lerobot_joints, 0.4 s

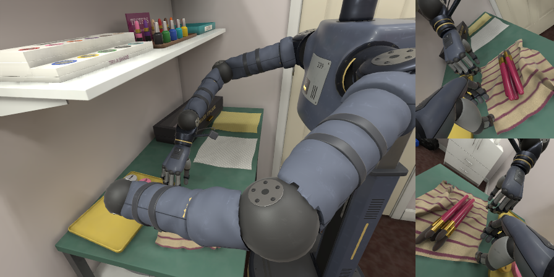R joints 73 20 -100 87 72 -37 5, 517 58 512, 0 0 -100, 38 92 0, 27, tips 15 26 125, 21 68 125, 4 68 125, -13 69 122, -28 71 109. L joints 70 43 -89 71 -61 62 98, 549 204 511, 0 0 -100, 11 99 0, 32, tips 15 -23 124, 21 -70 125, 4 -70 125, -13 -71 122, -28 -73 110. Torso joints 729. Base. Camera 368 624 1021, 8 -86 -50, -100 -6 -6
{"right_j1.pos": 73.5, "right_j2.pos": 19.8, "right_j3.pos": -99.8, "right_j4.pos": 86.9, "right_j5.pos": 71.6, "right_j6.pos": -37.3, "right_j7.pos": 4.8, "right_grip.pos": 29, "right_thumb_x.pos": 15.3, "right_thumb_y.pos": 25.9, "right_thumb_z.pos": 124.7, "right_index_x.pos": 21.0, "right_index_y.pos": 68.4, "right_index_z.pos": 125.1, "right_middle_x.pos": 3.9, "right_middle_y.pos": 68.1, "right_middle_z.pos": 125.4, "right_ring_x.pos": -12.6, "right_ring_y.pos": 69.1, "right_ring_z.pos": 121.9, "right_little_x.pos": -27.7, "right_little_y.pos": 70.7, "right_little_z.pos": 109.0, "left_j1.pos": 69.7, "left_j2.pos": 43.0, "left_j3.pos": -89.3, "left_j4.pos": 71.2, "left_j5.pos": -61.3, "left_j6.pos": 62.3, "left_j7.pos": 98.0, "left_grip.pos": 33, "left_thumb_x.pos": 15.1, "left_thumb_y.pos": -23.2, "left_thumb_z.pos": 124.0, "left_index_x.pos": 21.2, "left_index_y.pos": -70.1, "left_index_z.pos": 125.5, "left_middle_x.pos": 3.7, "left_middle_y.pos": -70.3, "left_middle_z.pos": 124.9, "left_ring_x.pos": -13.0, "left_ring_y.pos": -71.2, "left_ring_z.pos": 121.6, "left_little_x.pos": -27.8, "left_little_y.pos": -72.9, "left_little_z.pos": 109.5, "t1.pos": 729.1, "forward.pos": 0.0, "left.pos": 0.0, "turn_left.pos": 0.0}

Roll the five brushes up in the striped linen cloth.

{"right_j1.pos": 72.2, "right_j2.pos": 19.1, "right_j3.pos": -100.1, "right_j4.pos": 85.1, "right_j5.pos": 71.3, "right_j6.pos": -36.2, "right_j7.pos": 3.9, "right_grip.pos": 29, "right_thumb_x.pos": 15.4, "right_thumb_y.pos": 25.7, "right_thumb_z.pos": 124.8, "right_index_x.pos": 21.0, "right_index_y.pos": 68.5, "right_index_z.pos": 125.1, "right_middle_x.pos": 3.8, "right_middle_y.pos": 68.1, "right_middle_z.pos": 125.4, "right_ring_x.pos": -12.6, "right_ring_y.pos": 69.1, "right_ring_z.pos": 121.9, "right_little_x.pos": -27.7, "right_little_y.pos": 70.8, "right_little_z.pos": 108.7, "left_j1.pos": 68.5, "left_j2.pos": 41.9, "left_j3.pos": -89.3, "left_j4.pos": 69.1, "left_j5.pos": -61.2, "left_j6.pos": 61.9, "left_j7.pos": 96.5, "left_grip.pos": 33, "left_thumb_x.pos": 15.2, "left_thumb_y.pos": -23.1, "left_thumb_z.pos": 124.0, "left_index_x.pos": 21.2, "left_index_y.pos": -70.1, "left_index_z.pos": 125.5, "left_middle_x.pos": 3.8, "left_middle_y.pos": -69.7, "left_middle_z.pos": 125.3, "left_ring_x.pos": -13.0, "left_ring_y.pos": -71.2, "left_ring_z.pos": 121.6, "left_little_x.pos": -27.7, "left_little_y.pos": -73.0, "left_little_z.pos": 109.5, "t1.pos": 729.0, "forward.pos": 0.0, "left.pos": 0.0, "turn_left.pos": 0.0}
